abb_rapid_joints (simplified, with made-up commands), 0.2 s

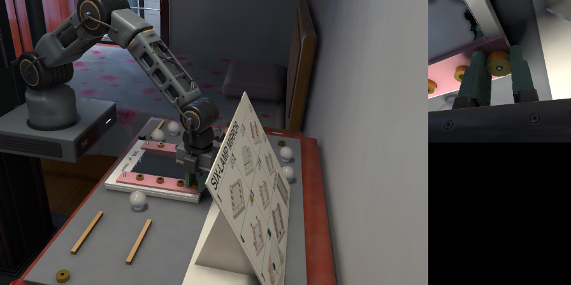R joints 20 47 84 0 50 83, 558 -183 53, 0 0 -100, 97 -23 0, 23. Torso joints 440. Base. Camera 717 -966 599, -13 87 -47, 98 18 6
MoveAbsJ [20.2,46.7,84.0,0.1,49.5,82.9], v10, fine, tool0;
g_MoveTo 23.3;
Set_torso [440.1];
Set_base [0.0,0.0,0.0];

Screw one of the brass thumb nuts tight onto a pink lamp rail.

MoveAbsJ [20.1,46.3,84.5,0.1,49.4,84.0], v20, fine, tool0;
g_MoveTo 38.3;
